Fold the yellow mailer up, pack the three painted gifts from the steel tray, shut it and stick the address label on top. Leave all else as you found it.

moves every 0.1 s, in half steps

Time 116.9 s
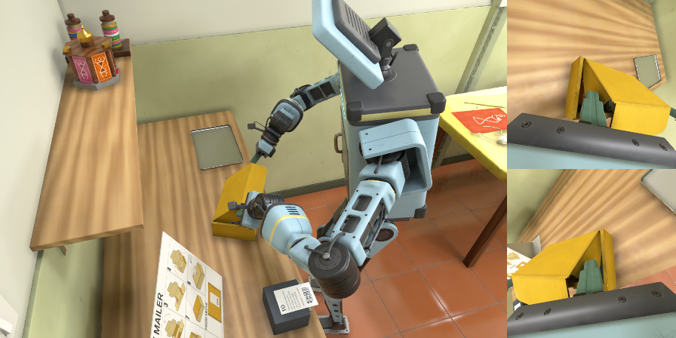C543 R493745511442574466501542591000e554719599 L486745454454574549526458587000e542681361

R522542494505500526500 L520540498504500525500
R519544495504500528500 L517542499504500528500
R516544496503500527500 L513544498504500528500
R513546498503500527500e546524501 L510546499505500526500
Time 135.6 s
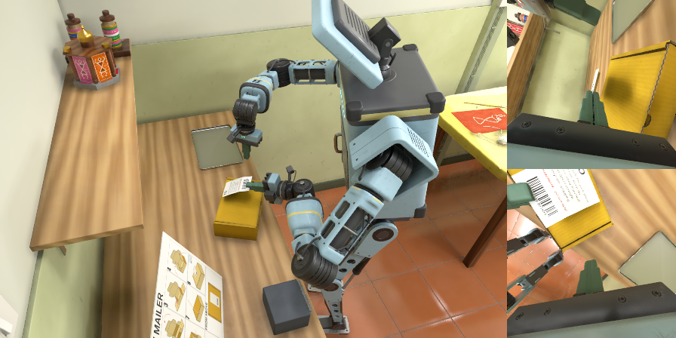C543 R491737520500600500408500540000e525683590 L492740485412525540526597496000e539718386

hold
hold
hold
R480506486 L500506500
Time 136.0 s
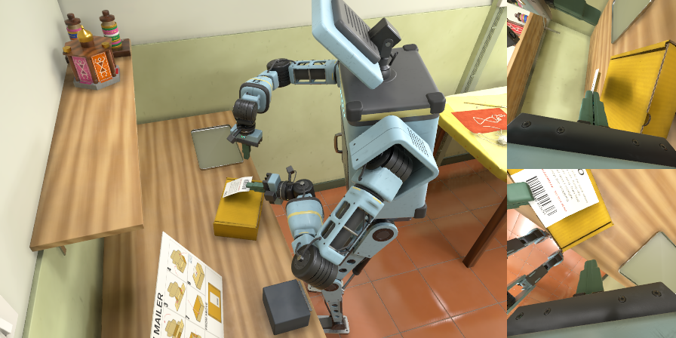C543 R491737520500600500408500540000e525683590 L493740485412525541526597496000e539718386

R459512471 L503514499
R451516464500498500500 L504520498
R452514467 L504520498
R454514468 L503520499
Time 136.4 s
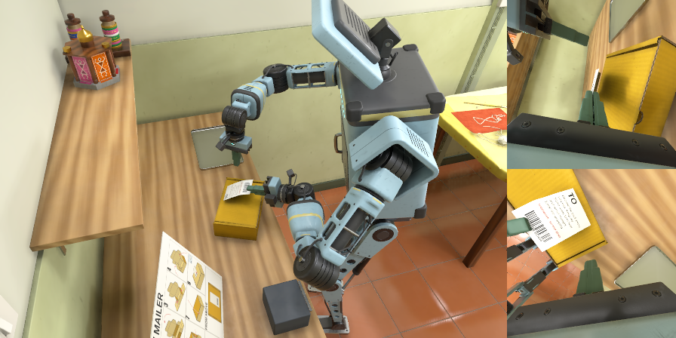C543 R482740514500600500408501539000e522684580 L493744485412525541526597496000e540719386

R456514465 L504518500
R470520452 L507520500
R485526438 L510522499
R494530431 L511522497
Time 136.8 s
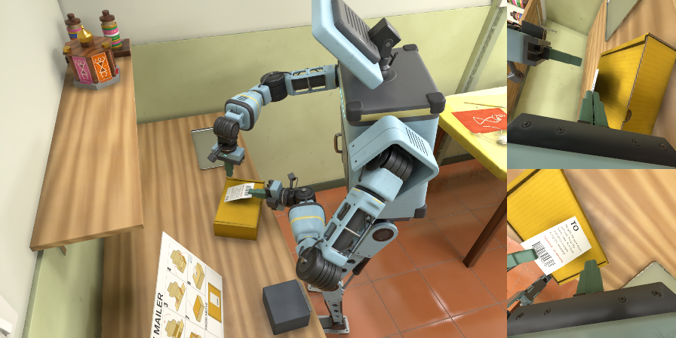C543 R475745501501600500408501539000e519686567 L495749485412525541526597496000e542721387

R497530431 L510522499
R503540439 L510526499500498504500
R508550451e503516451 L512530500500498507500
R506540474 L508520498501500505500
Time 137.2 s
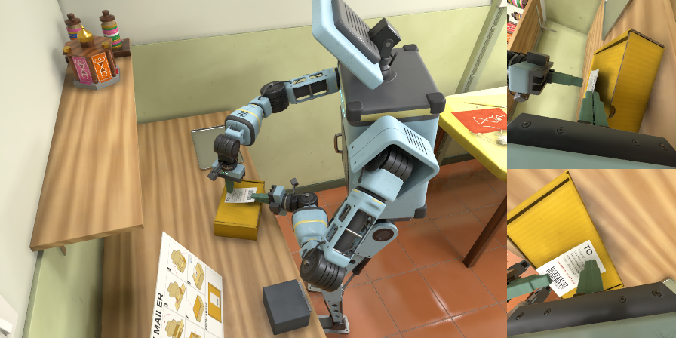C543 R476754489500600500408500539000e519689554 L497755484411522540523597497000e545724388

R501526491
R500522500
R500522500500498500500
R500512500
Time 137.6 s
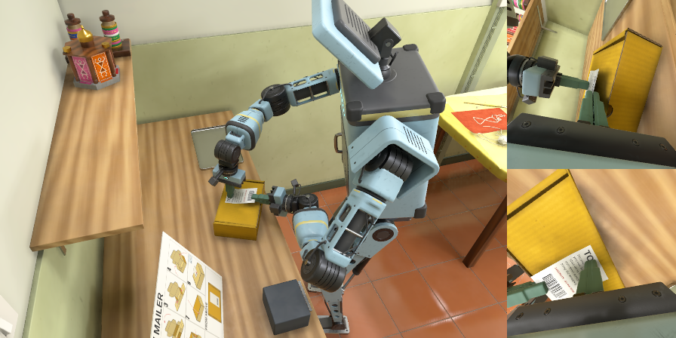C543 R476758489500600500408500539000e520692552 L497755484411522540522597497000e545724387

hold
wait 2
R500504500 L500500500
hold
hold
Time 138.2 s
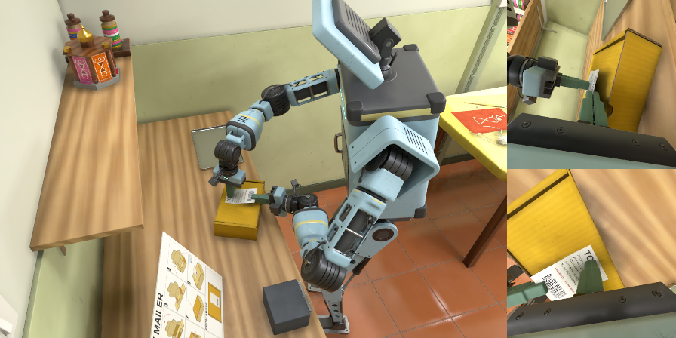C543 R476758489500600500408500539000e520692552 L497755484411522540522597497000e545724387

R500506500
hold
R500504500
hold
hold
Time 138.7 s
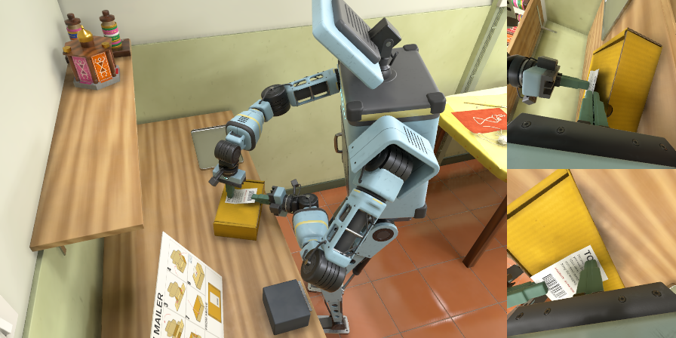C543 R476758489500600500408500539000e520692552 L497755484411522540522597497000e545724387

L500500500500500500511
hold
hold
hold
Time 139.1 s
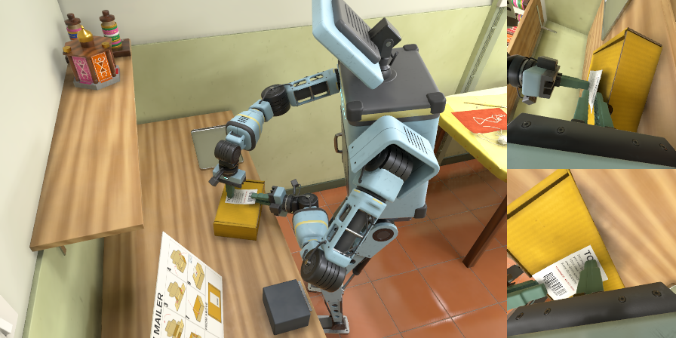C543 R476758489500600500408500539000e520692552 L497755484411522540522597497011e545724387

L513498498
L534498494e509502493
L549500492500500496500e514504492
L551506493501500491500e518506492
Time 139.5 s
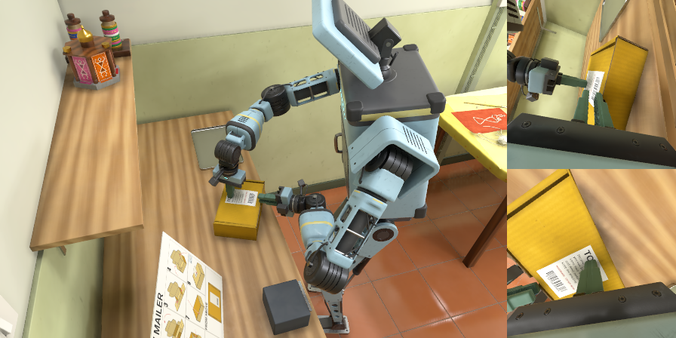C543 R476758489500600500408500539000e520692552 L504755483411523540523597497011e547725386

L544514496495500488489e515506497
L531520499488502488500
L518526506484502488500
L506532506484502488500
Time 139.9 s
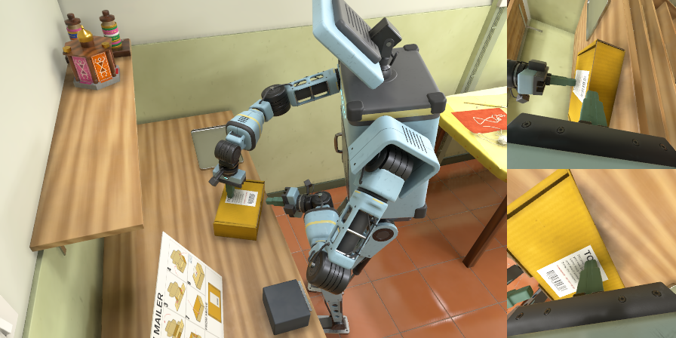C543 R476758489500600500408500539000e520692552 L511759483414533539532594490000e549726387

L494530506487502490500
L481520505493500491500
R512504500 L479510504
R533506496
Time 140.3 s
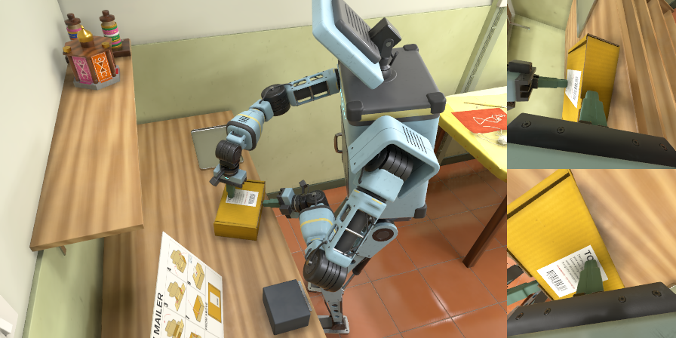C543 R477758489499600500408499539000e520692553 L508763484416541537537591484000e547726389

R549508492
R556508491
R559508491
R558508492
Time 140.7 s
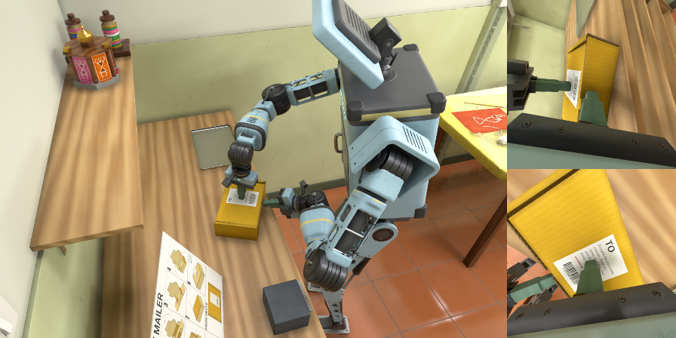C543 R488759487498600500408499539000e521694557 L508764484417541537538591484000e547726389

R558508492
R556510491
R539500493
R508484498
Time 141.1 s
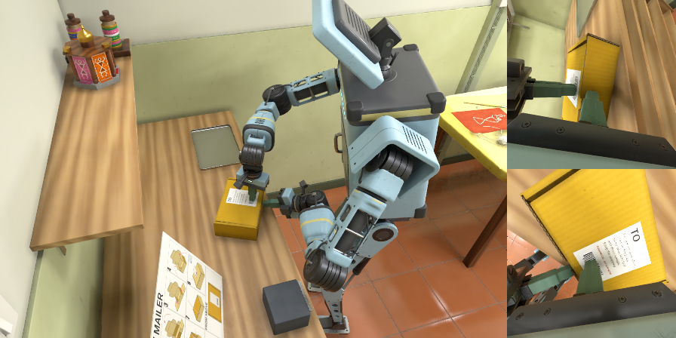C543 R497759486499600500408499538000e522696559 L508763484416541537538591484000e547726389

R467478513e492478502
R437486528
R421498539
R418502540
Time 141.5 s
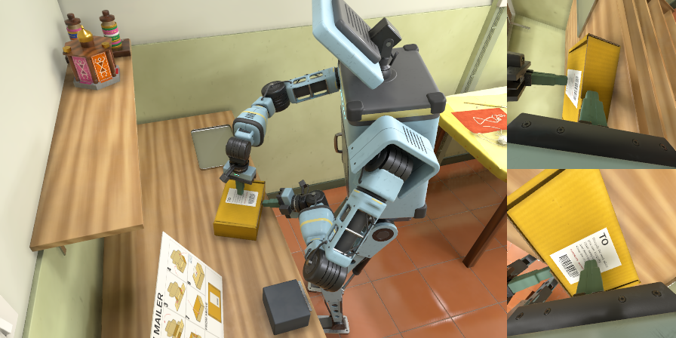C543 R483756492500600500408500539000e520692560 L508763484416540537537591484000e547726389

R435506531
R466516515
R502520501
R534512494
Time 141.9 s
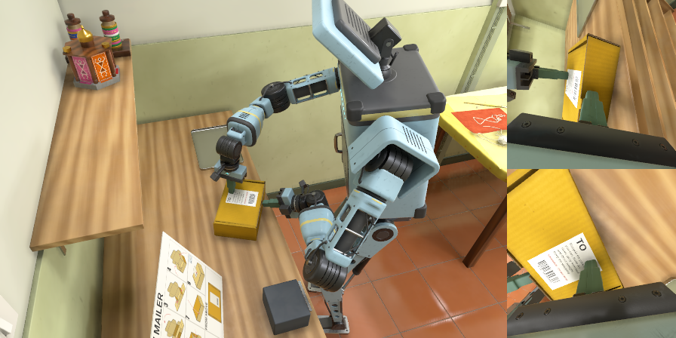C543 R477758495500600500408500539000e520692559 L508763484416540537537591484000e547726389

R552508494
R557508494
R558508492e503508518
R559510491e504506514
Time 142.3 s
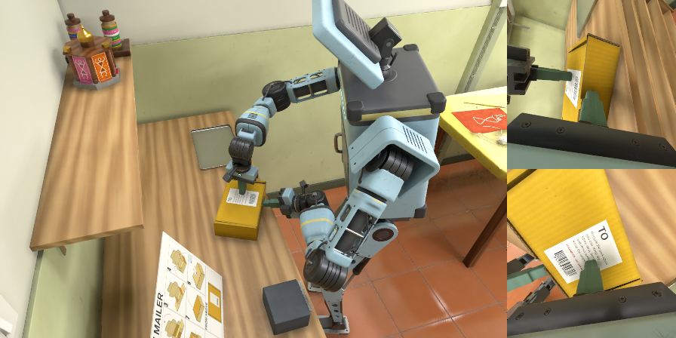C543 R488759493499600500408499539000e521694563 L508763484416541537537591484000e547726389

R559510491
R562510490
R544500493
R511486497
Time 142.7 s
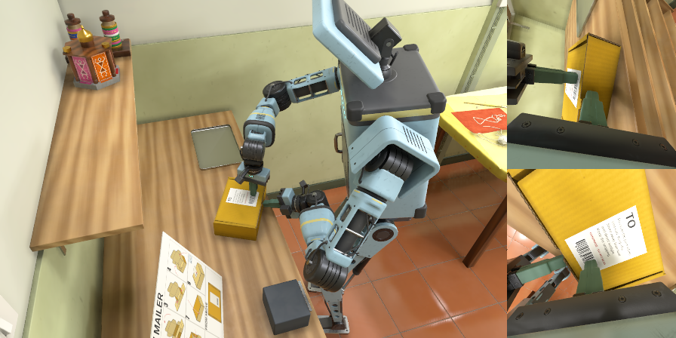C543 R498759492499600500408499538000e522695565 L508763484416541537537591484000e547726389

R473478495
R447484483
R439496473
R435500469
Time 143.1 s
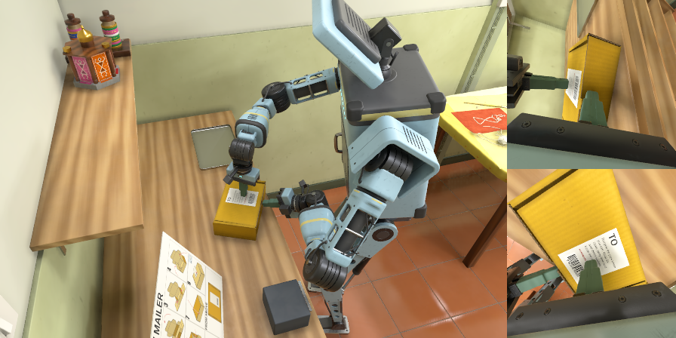C543 R487756488500600500408500539000e521693559 L508763484416540537537591484000e547726389

R435500469
R437500470
R450506478
R474518489
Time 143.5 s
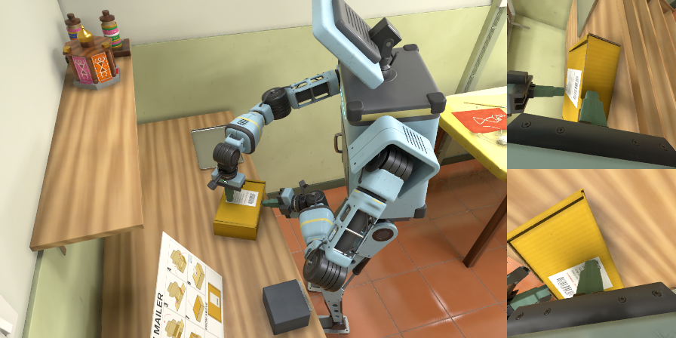C543 R475757482501600500408501539000e520691545 L508763484416540537537591484000e547726389

R502520497
R531512495
R551508493e498508527
R558510492
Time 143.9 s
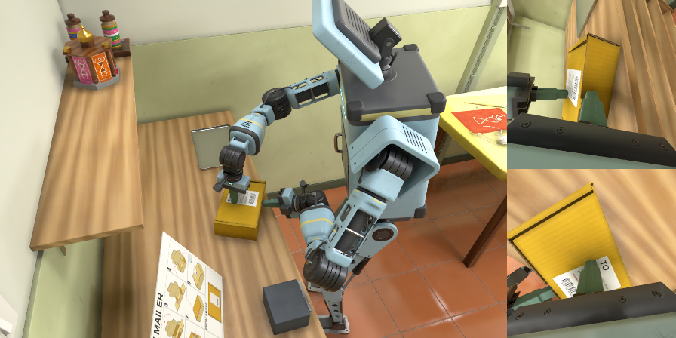C543 R481759481499600500408499539000e521692547 L508763484417541537537591484000e547726389

R558510492
R558510492
R561510492
R561510492
